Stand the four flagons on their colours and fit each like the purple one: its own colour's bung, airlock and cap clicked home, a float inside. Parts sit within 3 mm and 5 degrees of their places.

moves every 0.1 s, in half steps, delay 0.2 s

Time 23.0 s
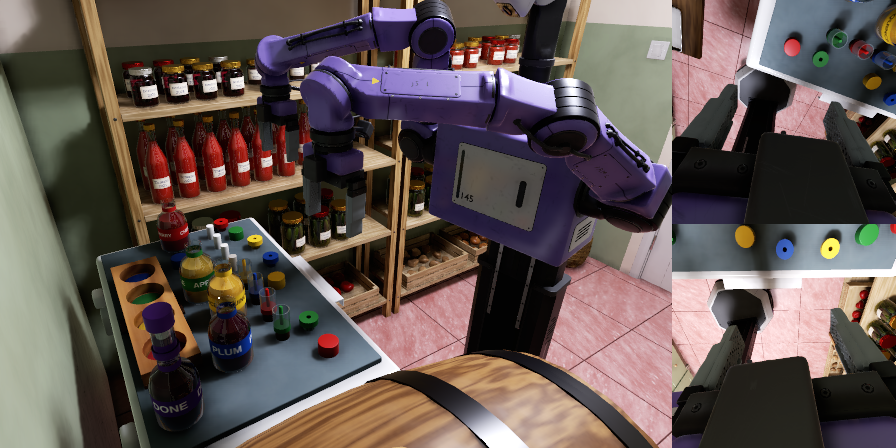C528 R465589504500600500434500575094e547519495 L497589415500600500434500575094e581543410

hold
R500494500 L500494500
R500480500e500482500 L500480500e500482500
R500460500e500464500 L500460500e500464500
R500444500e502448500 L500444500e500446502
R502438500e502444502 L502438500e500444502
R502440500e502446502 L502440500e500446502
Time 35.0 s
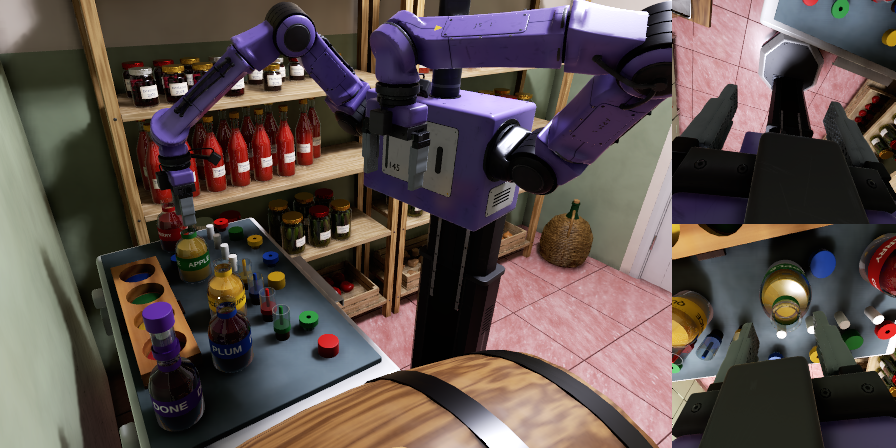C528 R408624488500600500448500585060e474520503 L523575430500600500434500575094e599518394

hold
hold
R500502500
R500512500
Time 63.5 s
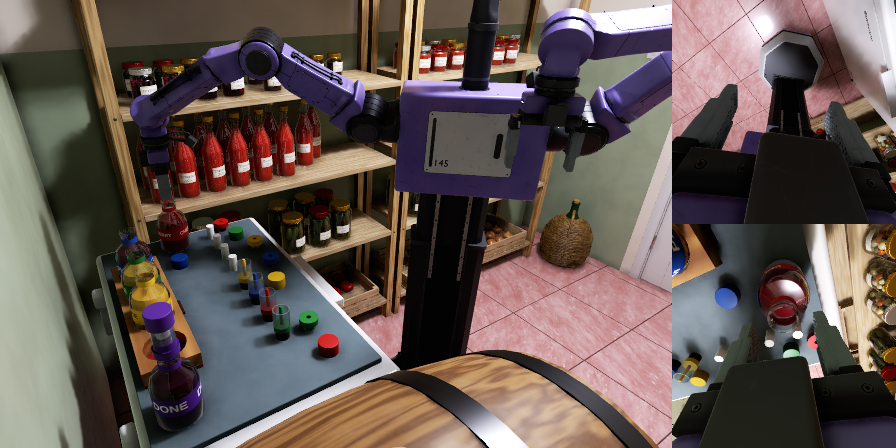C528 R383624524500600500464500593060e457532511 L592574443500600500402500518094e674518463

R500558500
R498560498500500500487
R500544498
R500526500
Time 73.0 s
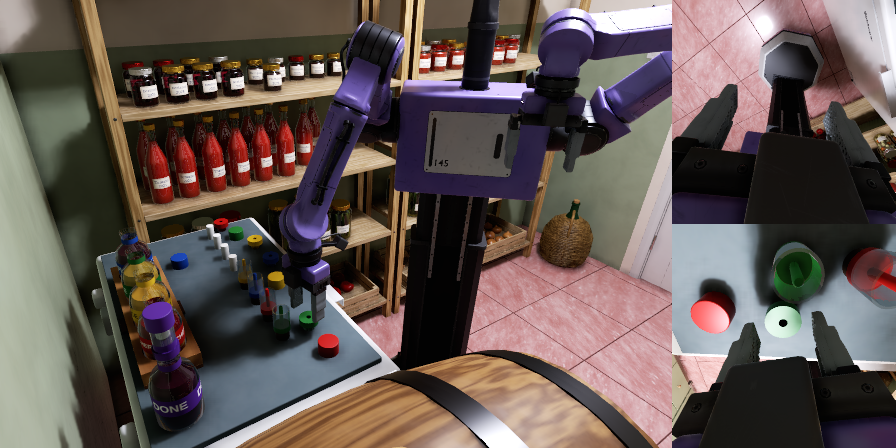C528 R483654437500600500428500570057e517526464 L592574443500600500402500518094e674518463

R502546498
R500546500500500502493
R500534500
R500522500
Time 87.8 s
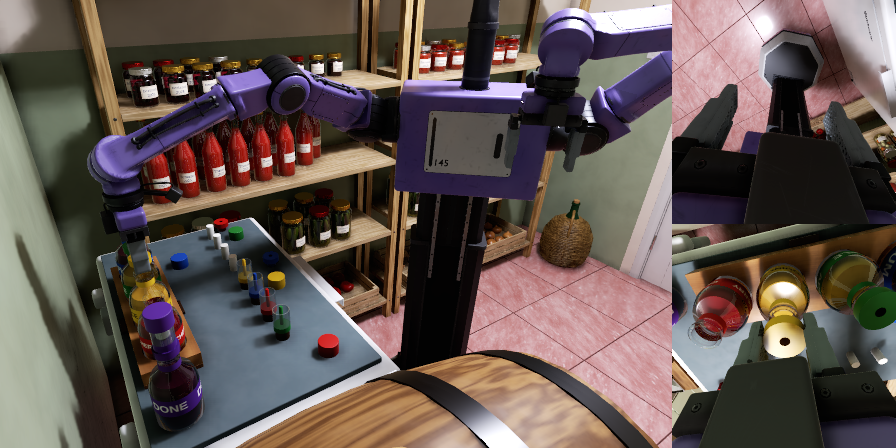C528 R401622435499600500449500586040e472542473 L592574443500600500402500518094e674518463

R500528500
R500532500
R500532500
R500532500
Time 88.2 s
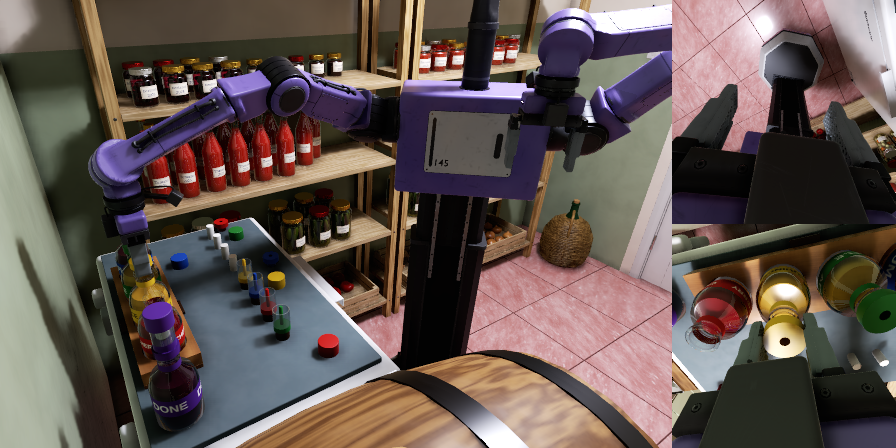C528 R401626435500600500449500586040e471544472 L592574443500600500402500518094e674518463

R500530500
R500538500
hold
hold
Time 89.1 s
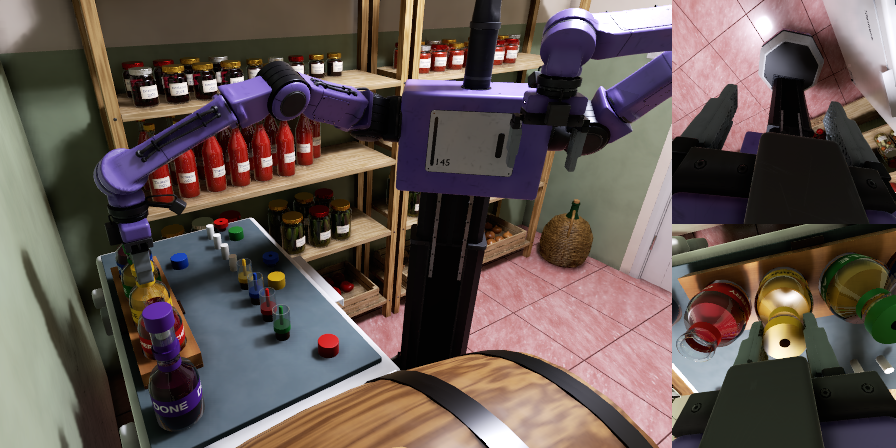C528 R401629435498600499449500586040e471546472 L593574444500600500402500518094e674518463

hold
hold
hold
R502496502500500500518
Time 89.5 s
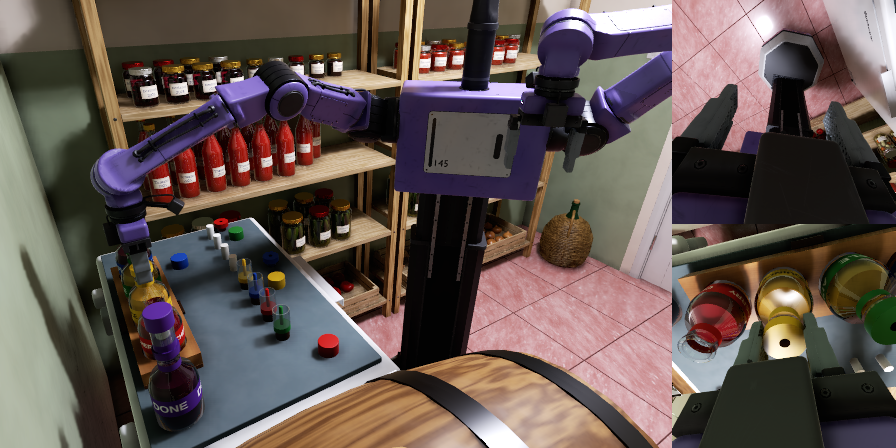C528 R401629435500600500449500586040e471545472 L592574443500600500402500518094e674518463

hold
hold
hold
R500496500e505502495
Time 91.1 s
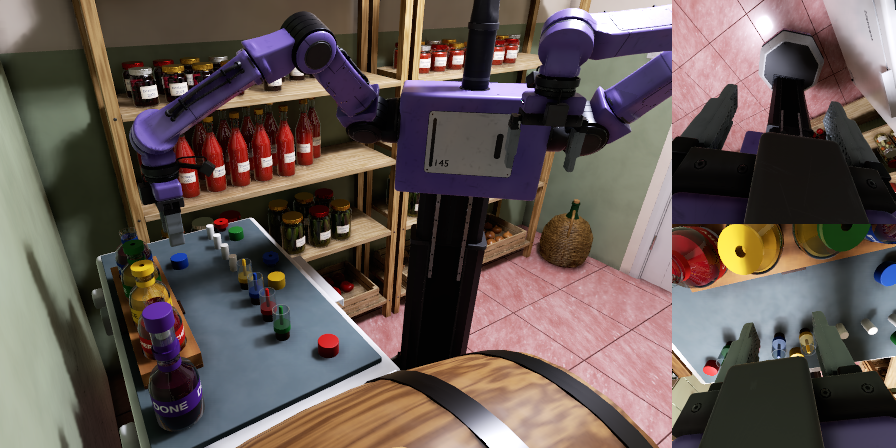C528 R417617454500600500451500587058e488521478 L592574443500600500402500518094e674518463

R576556594500504500500
R578556594
R578558594502504498500
R576560592e496486526
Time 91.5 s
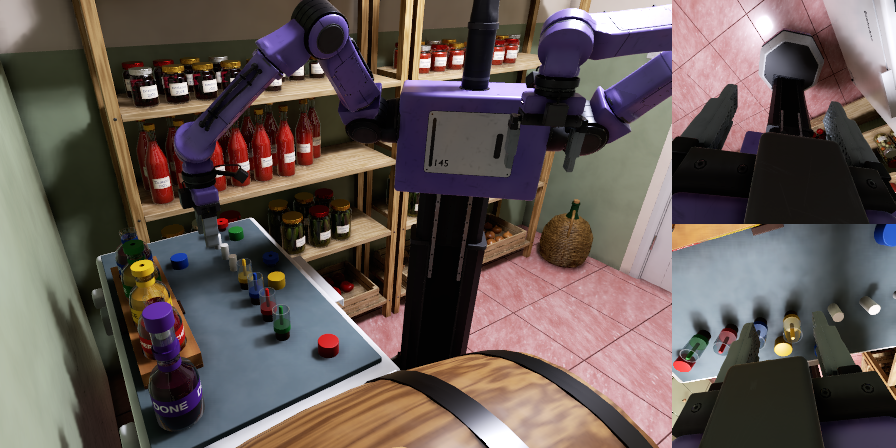C528 R432629472499600499453500588058e492515483 L592574443500600500402500518094e674518463

R574564591500504498500e483490530
R572566589500504500500e467494537
R571572587
R566576580
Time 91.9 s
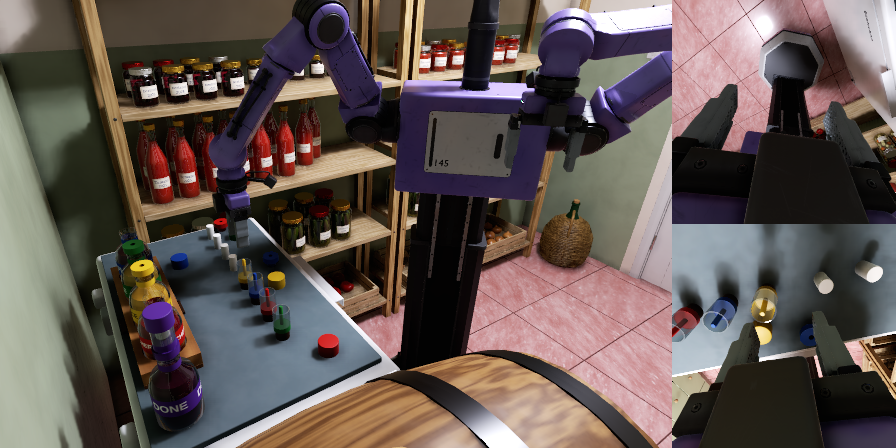C528 R444639487500600500455500589058e489513488 L592574443500600500402500518094e674518463

R551574561500502500500
R534564540
R517540519
hold
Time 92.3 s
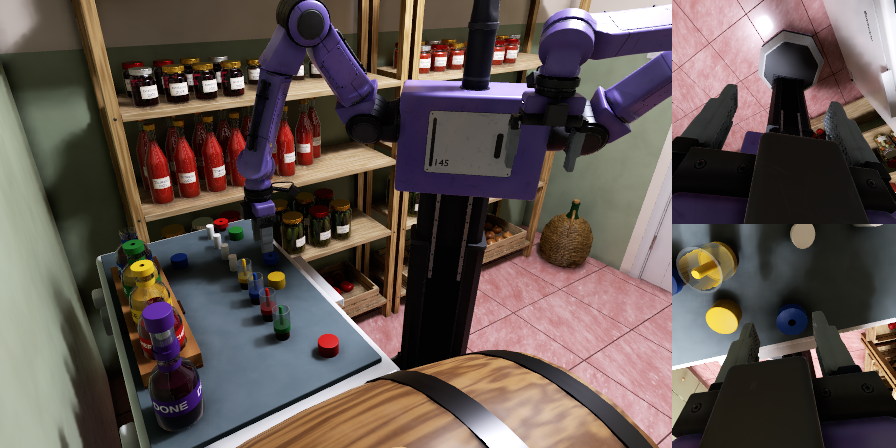C528 R453650498500600499456500590058e477516498 L592574443500600500402500518094e674518463

hold
hold
R500500500
R498504502
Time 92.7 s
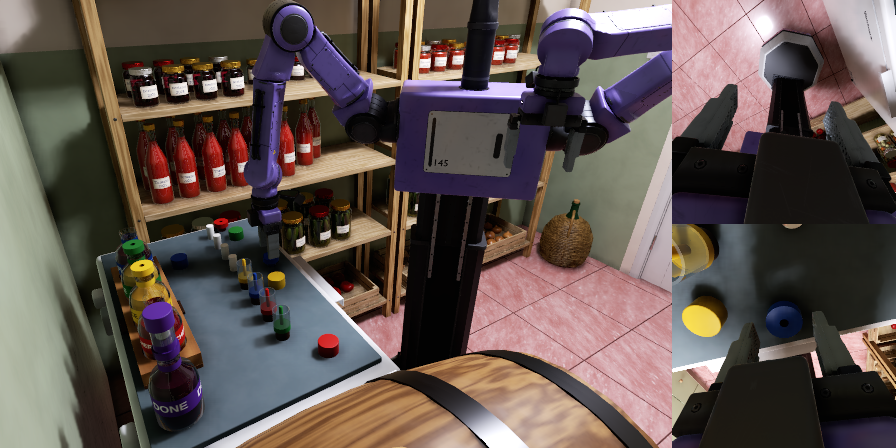C528 R455654500500600499456500590058e475517499 L592574443500600500402500518094e674518463

R498516502
R500530500
R502542500
R500546500502500500491
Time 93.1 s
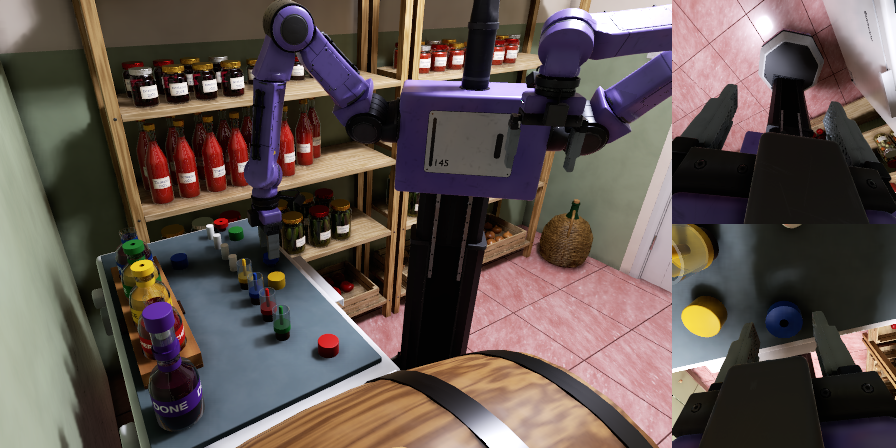C528 R455655500500600500456500590058e472519500 L592574443500600500402500518094e674518463

R500536500
R498522500
R500508498
hold
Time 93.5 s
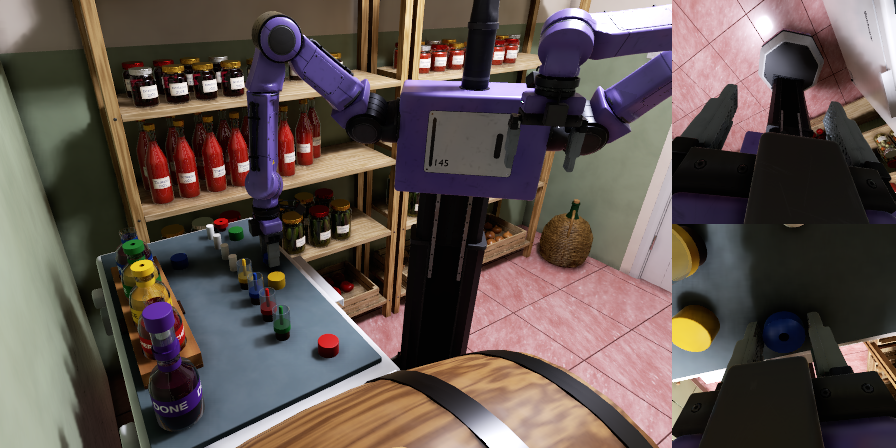C528 R454662500500600501456499590049e467524500 L592574443500600500402500518094e674518463

hold
R500500500500500500471
R500500500
hold
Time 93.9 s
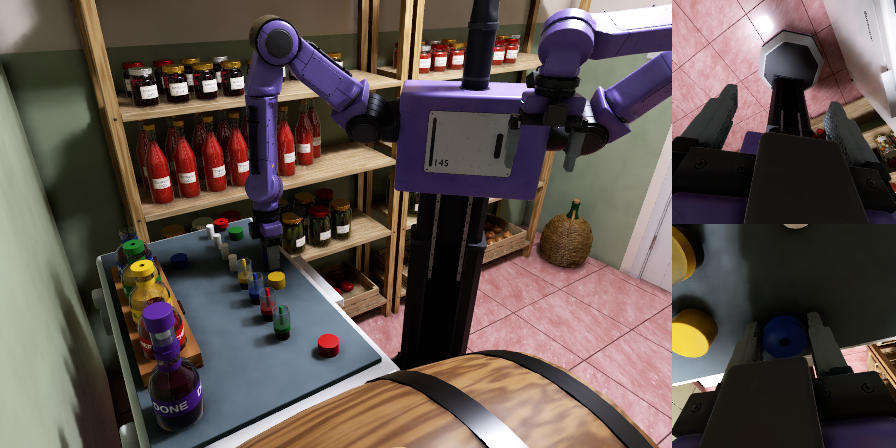C528 R455663500500600500456499590049e466525500 L592574443500600500402500518094e674518463

hold
R500496500
R500478500
R494456499
R473432491
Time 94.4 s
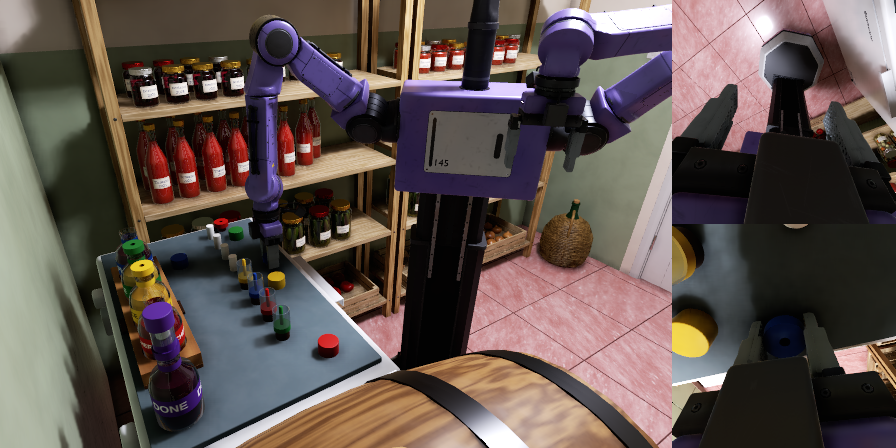C528 R455662500500600500456499590041e467524500 L592574443500600500402500518094e674518463

R446418485
R417420476500498500500
R397430471500496500500
R386442467
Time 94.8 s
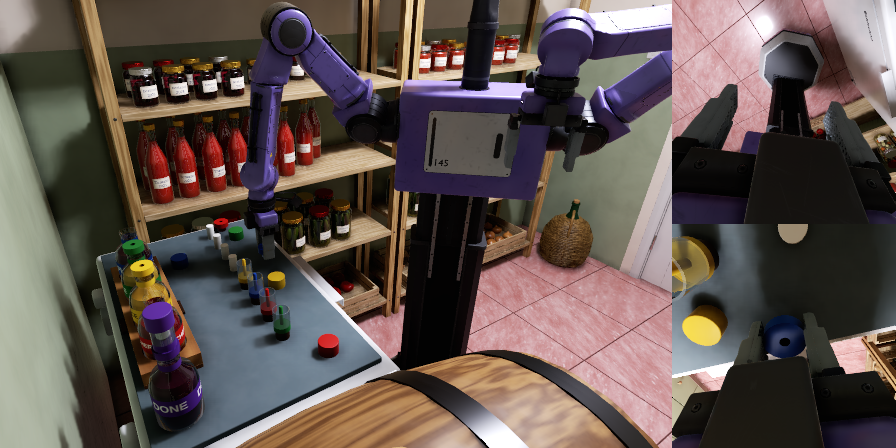C528 R449651498500600500456500590041e478517494 L592574443500600500402500518094e674518463

R384446466500496500500
R384444466500496500500e492520476
R386442467500496500500e483524483
R386442467500496500500e476528488
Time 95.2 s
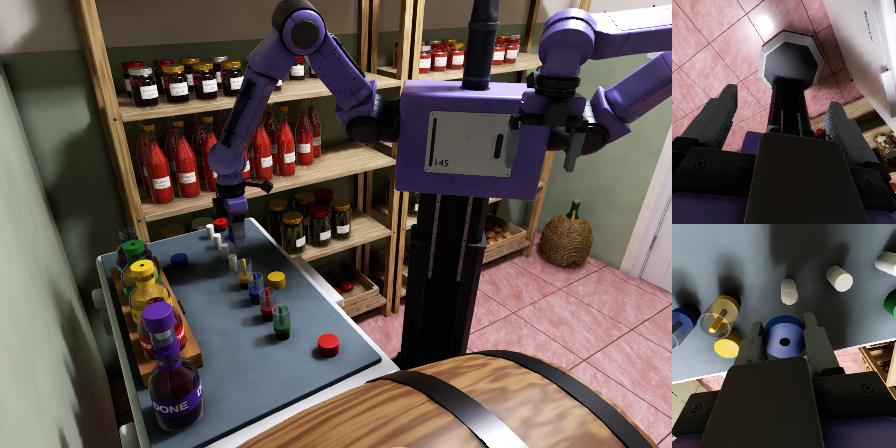C528 R428640492500600500454500589041e479518489 L592574443500600500402500518094e674518463

R386444467e466530496
R384446466500496502500e459534501
R384444468500496502500e454538507
R384446468e450546510
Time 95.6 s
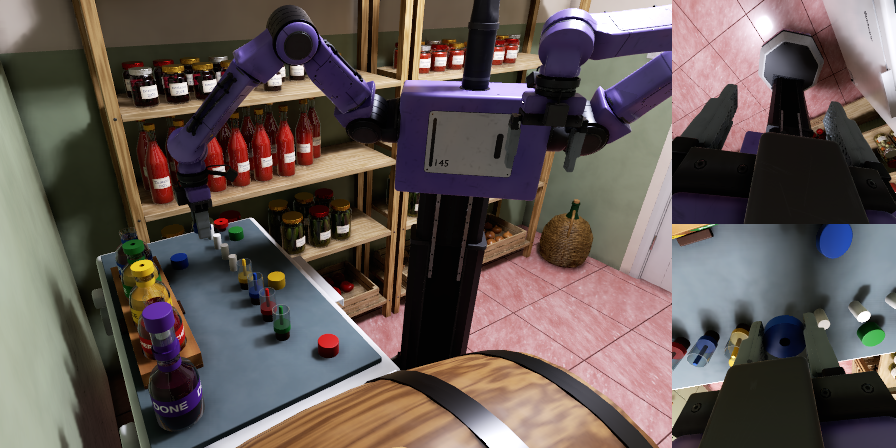C528 R411631487501600500452500588041e474523488 L592574443500600500402500518094e674518463

R384448466500496500500e443556515
R380456464e432574519
R382468464500496502500e427588522
R405494472e438588520
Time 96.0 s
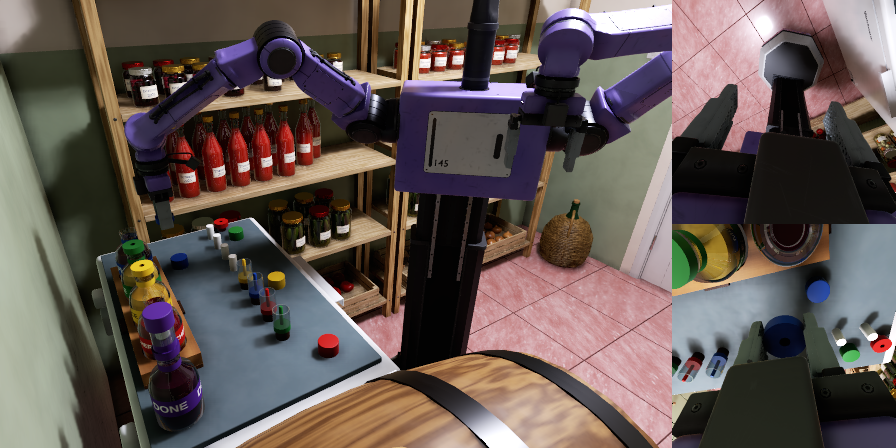C528 R392622482501600501450500587041e465532490 L592574443500600500402500518094e674518463

R434518481e455576515
R467524490498498502500e476548508
hold
hold
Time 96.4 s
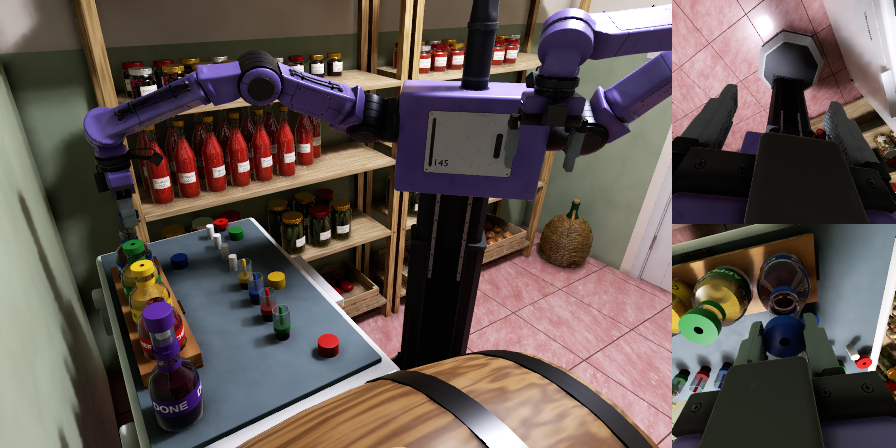C528 R376622477501600501449500586041e456546493 L592574443500600500402500518094e674518463

hold
hold
R500508500
R500516500
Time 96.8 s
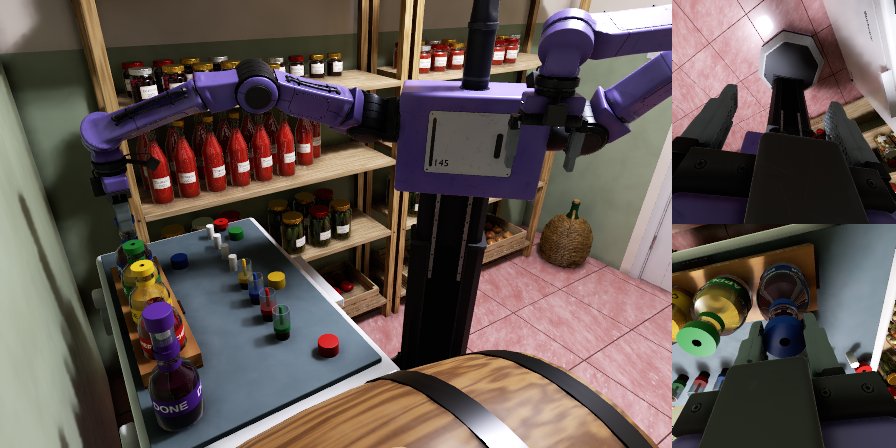C528 R376623477500600500448500586041e455547493 L592574443500600500402500518094e674518463

R502526500
R502530498
R502532498
R500532500
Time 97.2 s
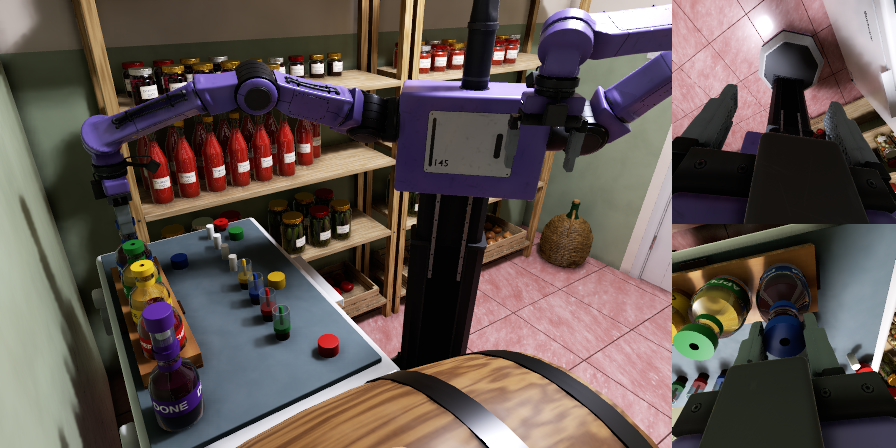C528 R376626477500600500448500586041e455548493 L592574443500600500402500518094e674518463

R500530500
R500536500
R500538502
hold
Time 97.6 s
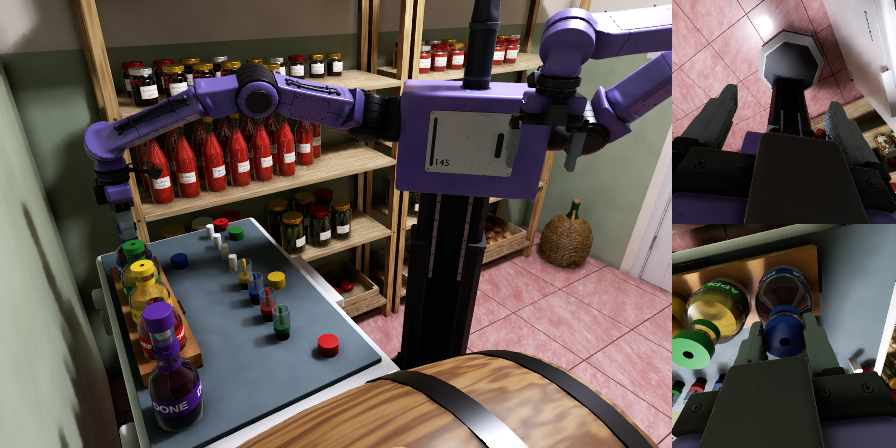C528 R376628477499600500448499585041e455550493 L593574444500600500402500518094e674518463

hold
hold
R500512500
R500498500
R500494500
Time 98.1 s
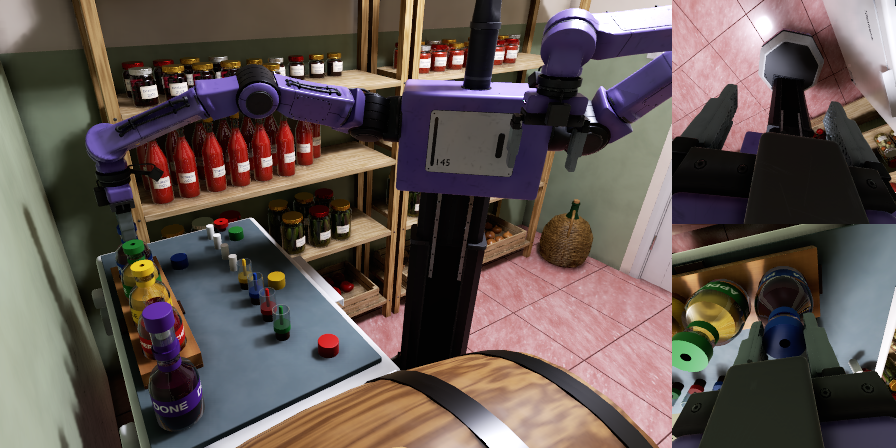C528 R376629477499600500448500585041e454550493 L593574444499600500402500518094e674518463

hold
hold
hold
R502496500500500500517
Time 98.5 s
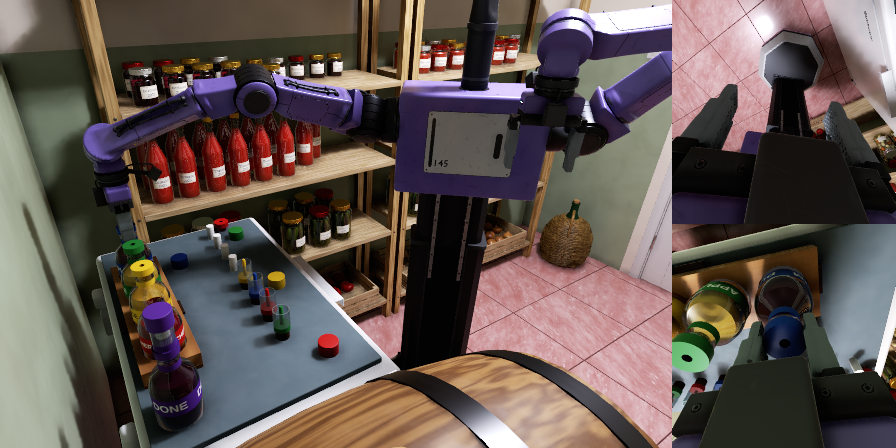C528 R376629477500600500448500586041e455549493 L592574443500600500402500518094e674518463

hold
R502496500
hold
R500496500
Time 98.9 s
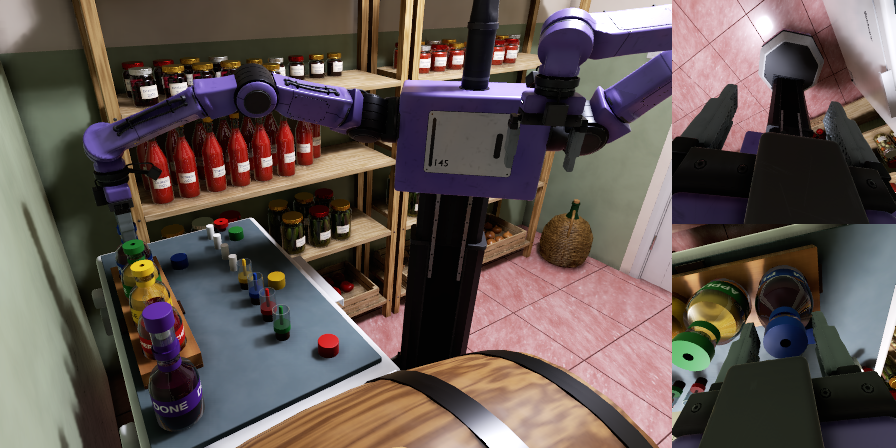C528 R376628477500600500448500586058e455549493 L592574443500600500402500518094e674518463

R500476500
R502448502
R507412509500502500500
R513392522
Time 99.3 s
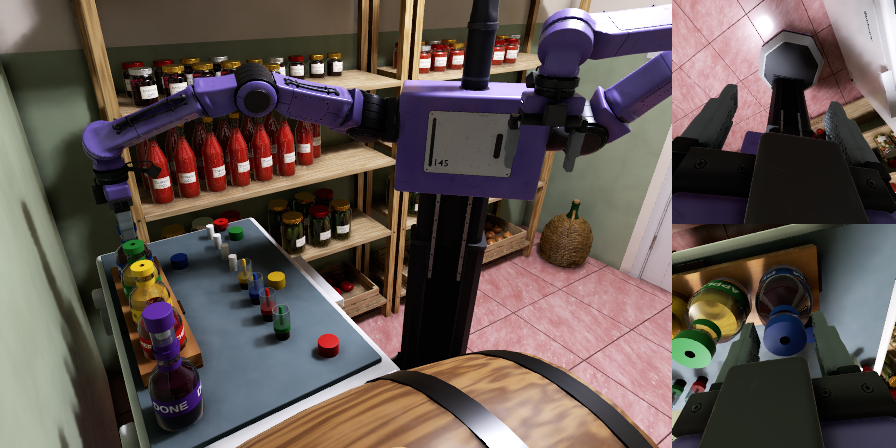C528 R376625477500600500448500586058e455547493 L592574443500600500402500518094e674518463

R529416558500506500500e534422516
R545462593500510500500e542418517
R556514617500512500500e540428517
R557542621500514500500
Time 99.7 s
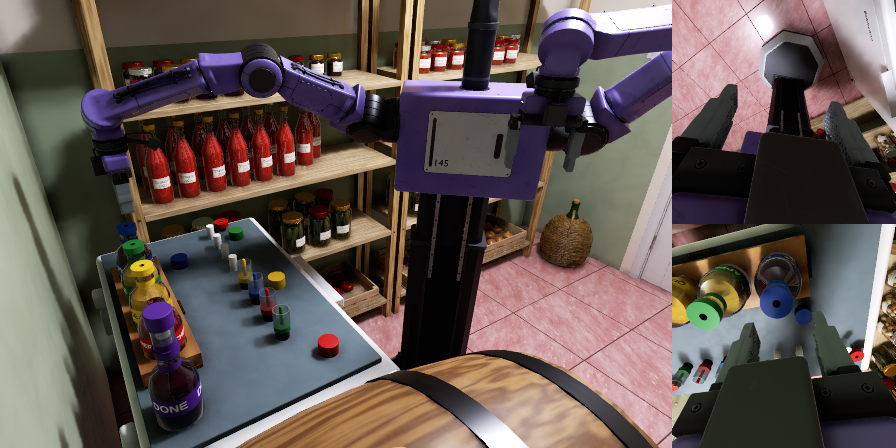C528 R380611484500600500451500587058e460535496 L592574443500600500402500518094e674518463

R557560619500512498500
R556570615500512498500
R556574615502512498500
R554574612502512500500
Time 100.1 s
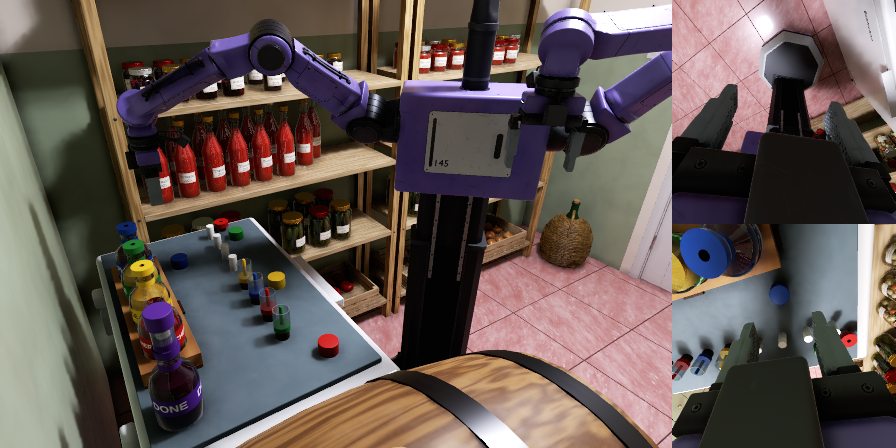C528 R390621507500600499458501591058e464527500 L592574443500600500402500518094e674518463

R554574612502512500500
R555574610500512500500
R554574612500512500500e480512537
R555576610500512500500e475522528
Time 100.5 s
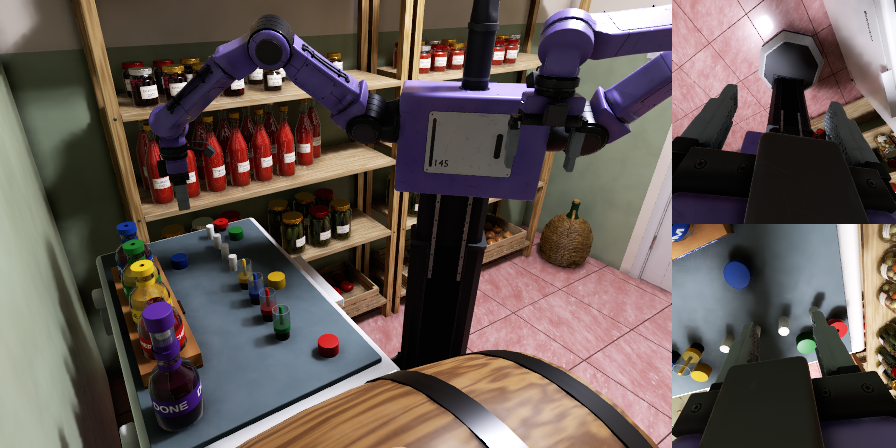C528 R399633526500600500465500594058e463526506 L592574443500600500402500518094e674518463

R553576610502510500500e471532526
R550578604502510500500e468540523
R539574582502508500500e467544525
R527568555
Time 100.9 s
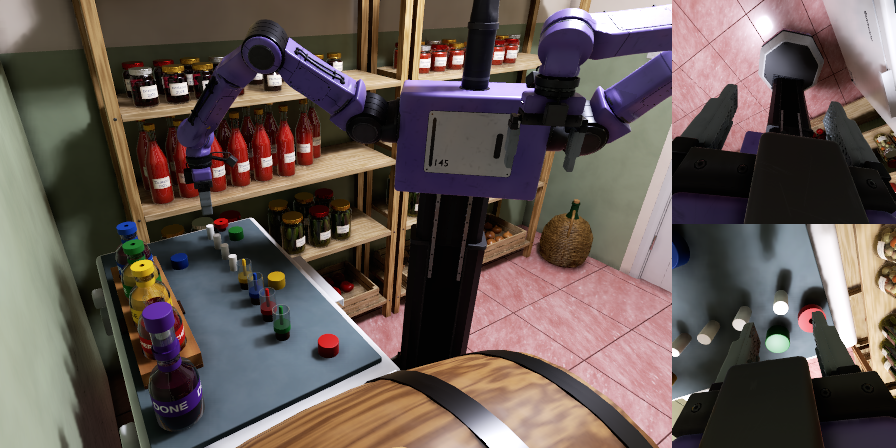C528 R408646544500600500471500596058e459531511 L592574443500600500402500518094e674518463

R512546526
R504522511500502500500
hold
hold
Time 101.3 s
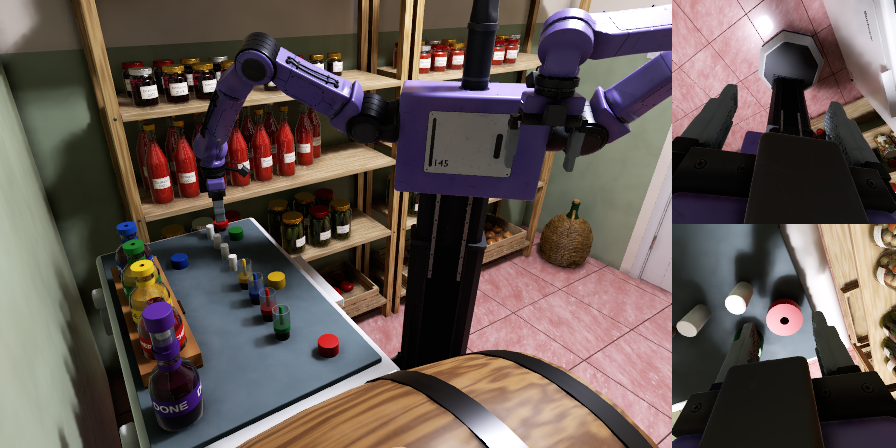C528 R411654549500600500472500596058e455536515 L592574444500600500402500518094e674518463

hold
hold
hold
R498516500
R498532498
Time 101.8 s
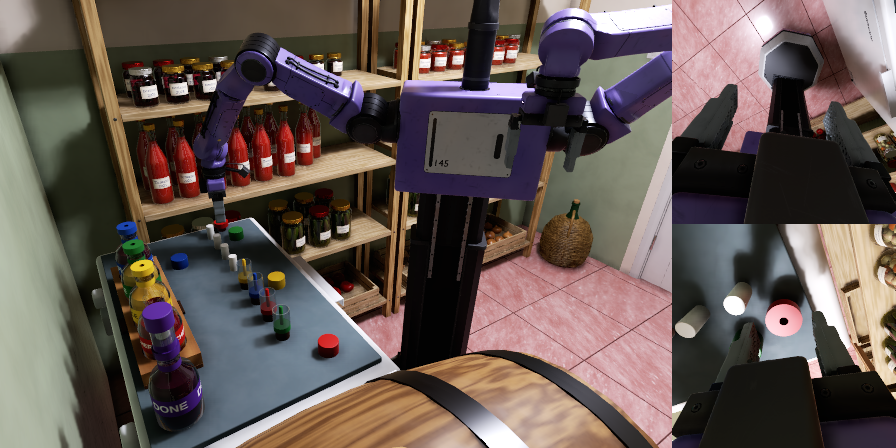C528 R411654549500600500473500596058e455536515 L592574443500600500402500518094e674518463

R500546498
R500546500500500500492
R500536500
R500522500
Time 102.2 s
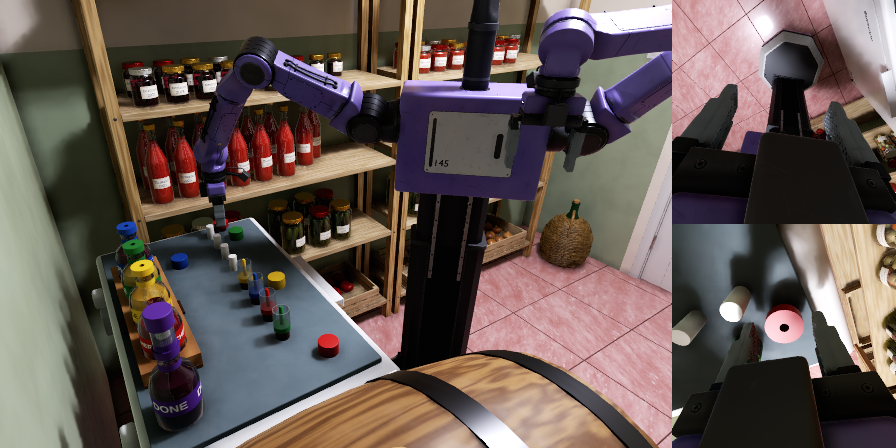C528 R411659549500600500473500596058e453540516 L592574443500600500402500518094e674518463

hold
hold
hold
R500500500500500500470
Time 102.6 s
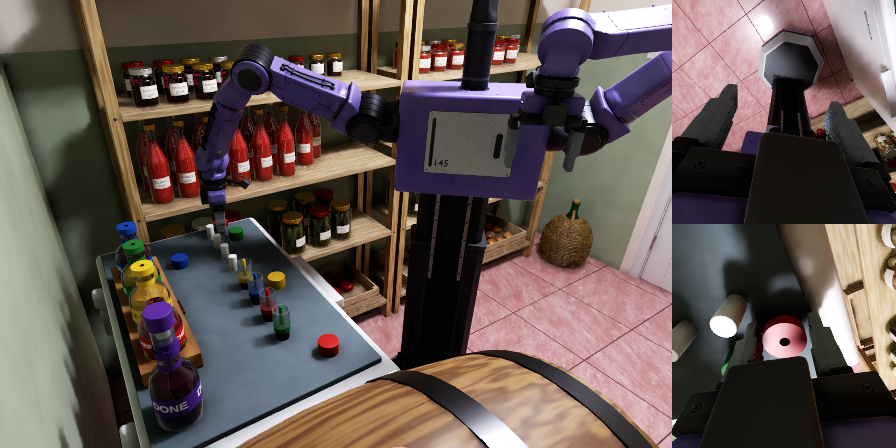C528 R410663549500600500473500596050e452542517 L592574443500600500402500518094e674518463

hold
hold
hold
R500496500
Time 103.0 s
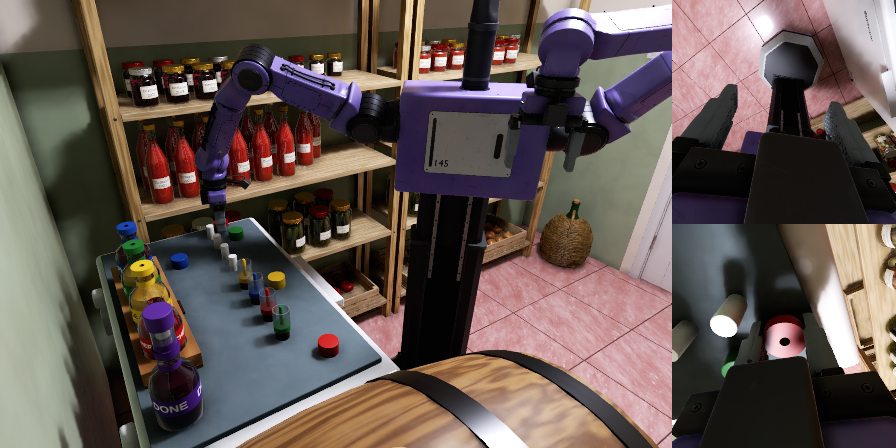C528 R411663549500600500473500596040e452542517 L592574443500600500402500518094e674518463

R500476500
R500450498
R500414488
R503394470500498500500
R503398434500496500500
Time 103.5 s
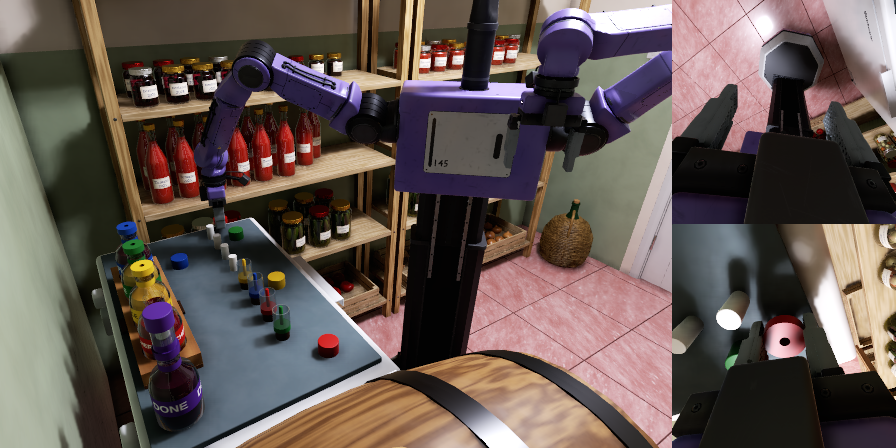C528 R410656548500600500473500596040e454537515 L592574443500600500402500518094e674518463

R504420401500494500500
R505442375500492498500e549460423
R504456367500492498500e549470423
R505462363500492498500e549478425
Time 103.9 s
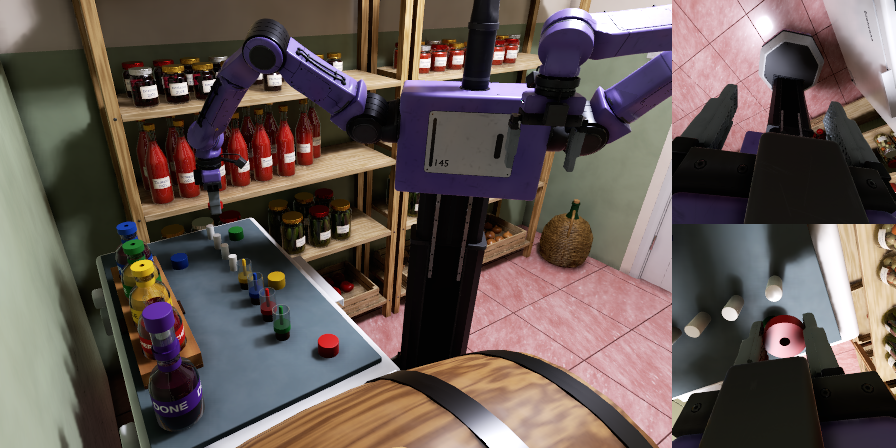C528 R411641535499600500470500595040e463527505 L592574443500600500402500518094e674518463

R505464363498492500500e550482433
R505462363498492500500
R505462363498492500500
R505462363500492500500
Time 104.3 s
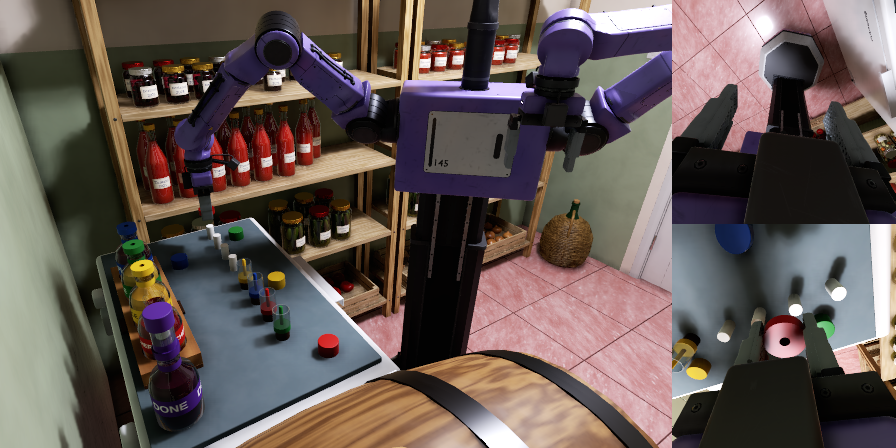C528 R411635511500600500466500594040e471524492 L592574443500600500402500518094e674518463

R505464363500492500500
R503464363500492500500
R503462363498492500500e538506454
R503462363498492500500
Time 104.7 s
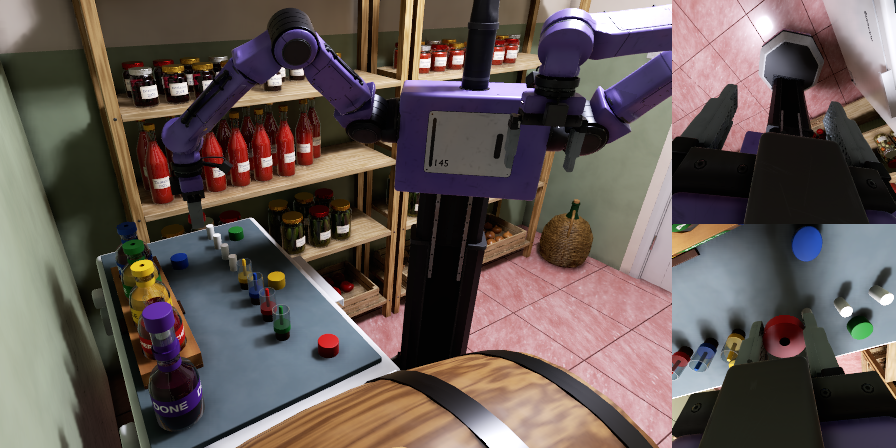C528 R412628488500600501461499592040e479523484 L592574443500600500402500518094e674518463

R505462363498492500500
R505464363
R505462363500494500500
R503464363500492500500e512528465
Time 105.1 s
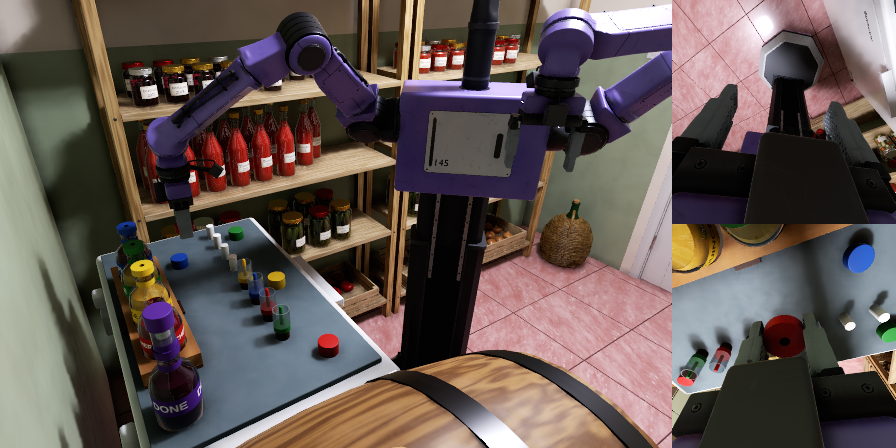C528 R413621462500600501457500590040e484525476 L592574443500600500402500518094e674518463

R503468363498492500500e506534466
R505478361498492500500
R505490359498492500500
R505504361500492500500
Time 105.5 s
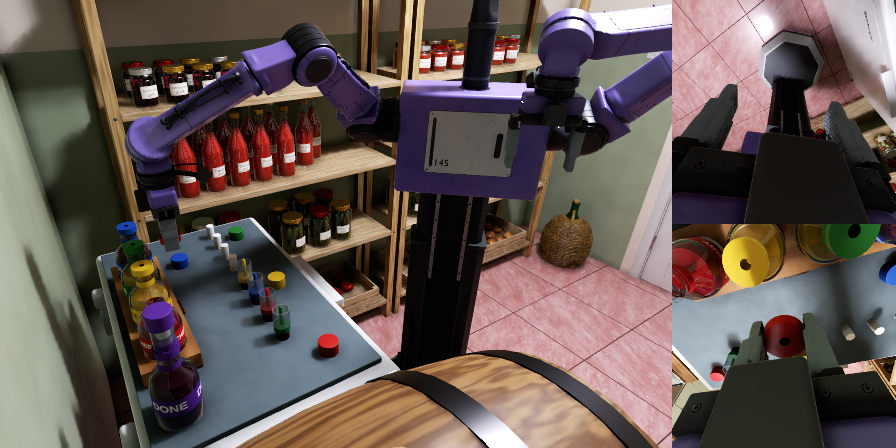C528 R413617442500600501454500589040e485530471 L592574443500600500402500518094e674518463

R502516367498492502500
R502532393498494502500
R501540423
R501532460498498500500
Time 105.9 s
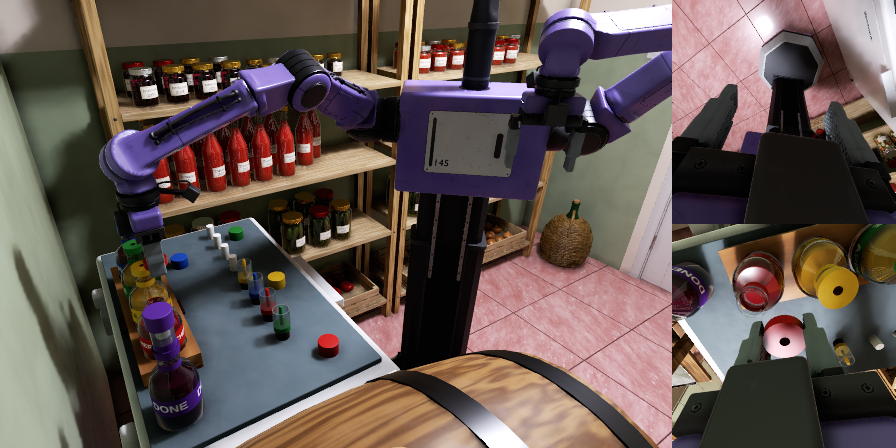C528 R414619417500600501449499586040e481543465 L592574443500600500402500518094e674518463

hold
hold
R500500502
hold
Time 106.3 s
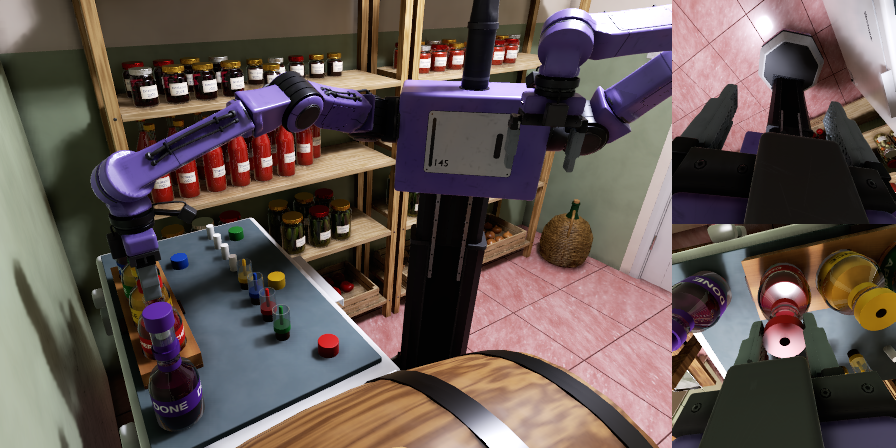C528 R414622414500600500449500586040e479549464 L592574443500600500402500518094e674518463

hold
R500508502
R500518502
R500526502
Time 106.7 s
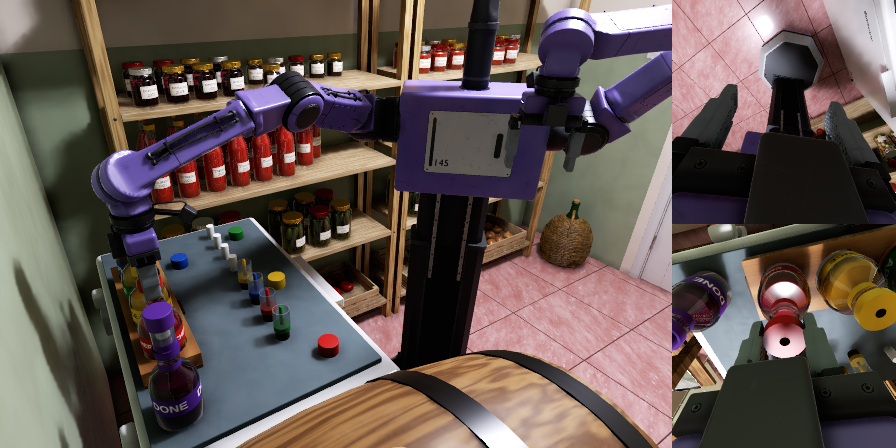C528 R414623414500600500449500586040e479549464 L592574443500600500402500518094e674518463

R500530502
R500532500
R500534500
R500532500
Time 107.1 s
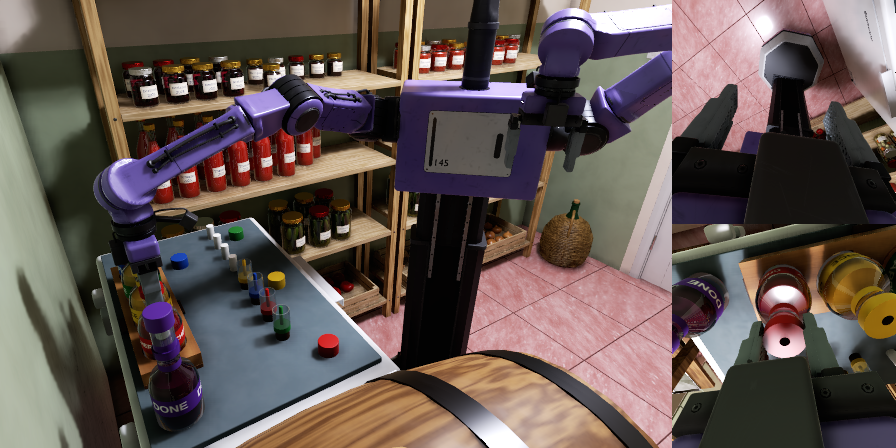C528 R414627414500600500449500586040e478551464 L592574443500600500402500518094e674518463

R500536500
R500538502
hold
hold
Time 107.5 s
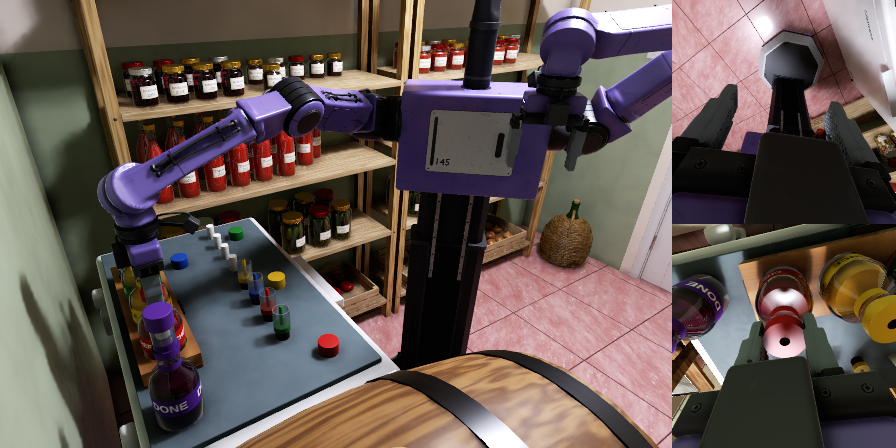C528 R414628414499600499448500586040e478552464 L593574444500600500402500518094e674518463

hold
R498516502
R498498502e507498497
R498496500e507498497
R500494500
hold
